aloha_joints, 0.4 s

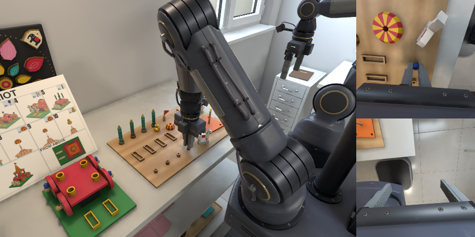R joints -5 -20 -10 121 -24 78 0, 251 -320 262, 0 0 -100, 0 -100 0, 110. L joints -11 42 9 113 -42 39 -35, 399 85 40, 0 0 -100, -100 0 0, 11. Torso joints 486. Base. Camera -23 580 600, 57 -59 -57, -71 -71 3
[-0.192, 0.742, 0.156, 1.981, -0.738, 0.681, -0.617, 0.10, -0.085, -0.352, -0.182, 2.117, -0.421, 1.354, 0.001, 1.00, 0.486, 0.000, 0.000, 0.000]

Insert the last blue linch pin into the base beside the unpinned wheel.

[-0.169, 0.670, 0.191, 1.982, -0.694, 0.746, -0.669, 0.00, -0.085, -0.353, -0.181, 2.117, -0.421, 1.354, 0.001, 1.00, 0.486, 0.000, 0.000, 0.000]
